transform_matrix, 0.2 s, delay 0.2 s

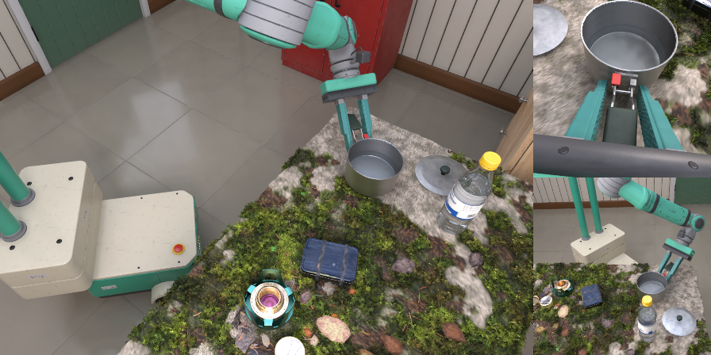R 601 -250 834, 7 -75 -66, -100 -10 0, 40. Camera 266 -901 1558, 10 63 -77, 99 -16 0
matrix: 0.064 -0.995 0.073 0.601 -0.653 -0.096 -0.751 -0.250 0.755 0.000 -0.656 0.834; gripper: 0.040

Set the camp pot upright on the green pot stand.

matrix: 0.064 -0.995 0.076 0.601 -0.654 -0.099 -0.750 -0.252 0.754 -0.001 -0.657 0.829
